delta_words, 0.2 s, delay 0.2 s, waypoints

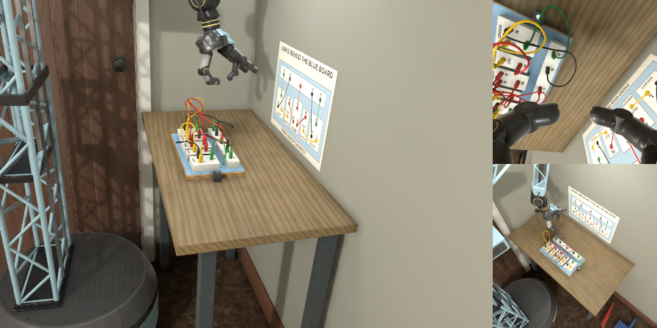R -46 389 1416, 29 95 -11, 75 -15 64, 35, tips 0 -30 158, 30 125 157, 0 28 160, -30 122 160. Camera 616, 4 44 90, 100 -8 0

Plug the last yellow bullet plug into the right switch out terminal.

R right 1 up 26 away 17 tipnear 12 cw 11 tipright 4t500500500i500499501r500503496
